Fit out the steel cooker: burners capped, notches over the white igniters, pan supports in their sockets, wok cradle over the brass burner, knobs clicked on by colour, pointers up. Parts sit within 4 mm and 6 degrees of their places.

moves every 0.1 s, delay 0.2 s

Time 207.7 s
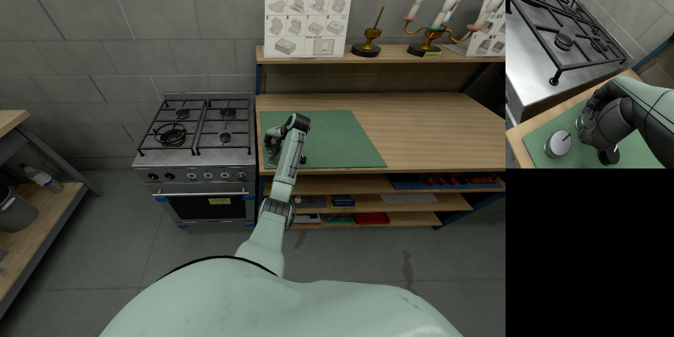C550 R524659410501600500455500589027t519533648i531579650m508578649r487548576e517634309 E471550

R500479500r500500497
R500481500r500501497
R500488500t503516496i498490498r500501497
Rt503517496r500501497
Ri498490497r500501497
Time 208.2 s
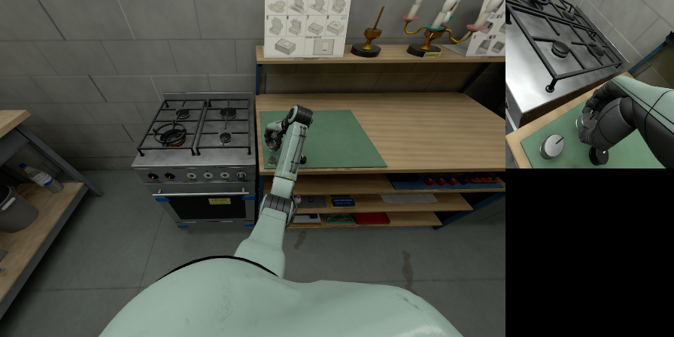C550 R524651410501600500455500589026t519533648i531578650m508577649r487549571e518631312 E471550

Rt503518496
R500499499t503518495i499489497m499492497r500501498
R499498498504502500500t503519495r500502499
R499499498509504500500i498489497
R497499497513505500500t503521494i498488496m500492497
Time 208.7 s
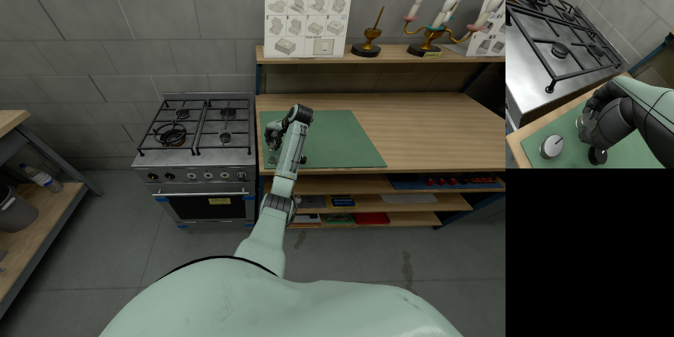C550 R524651410501600502456498590026t519533648i532579650m507577649r487551568e518633310 E471550

R495499496515506500500
R493499495516506500500
R490500494517506500500
R488500494517506500500
R487500493517506500500
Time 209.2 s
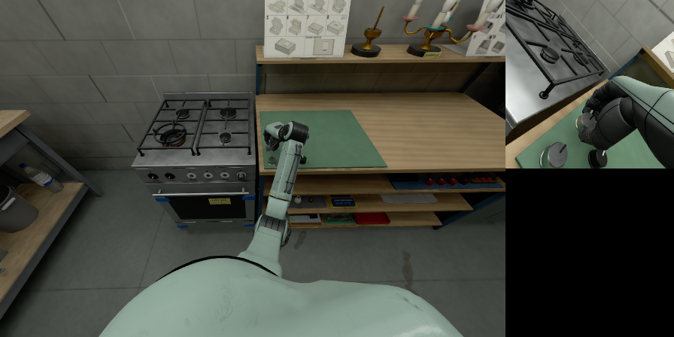C550 R521650409502595530466472590026t519533648i531578650m508577649r487552568e513647296 E471550

R486501491517506500500
R486501488517506500500
R485501486516506499500
R486501485515506499500
R485501484515505499500
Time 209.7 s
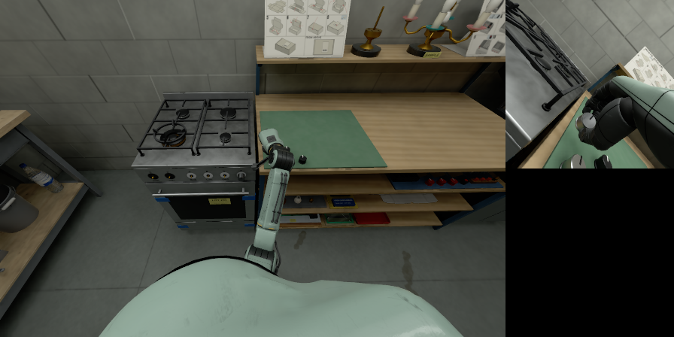C550 R514649404508581558476445580026t519533648i531578650m508577649r487552568e503660275 E471550

R486501482515504499500
R486501481514504499500
R486502480513503499500
R484503479513502499500
R484505479512502499500
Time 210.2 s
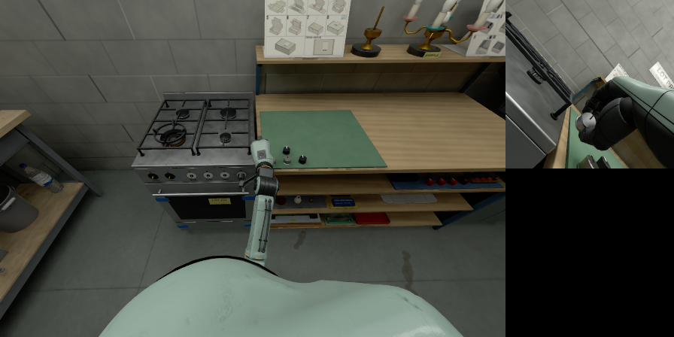C550 R507648395514563577481426564026t519533648i531578650m508577649r487552568e497666253 E471550

R483506480511501498500
R482507480511500498500
R481510480511500498500
R479513481510499498500
R477516483509498498500
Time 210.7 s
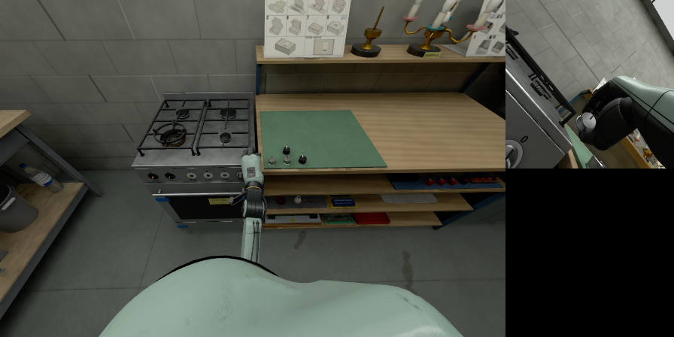C550 R497651384518544588480414547026t519533648i531578650m508577649r487552568e494668235 E471550

R476519484509497498500
R474522485508496498500
R472525486508494498500
R472528488507494498500
R471531490507493498500
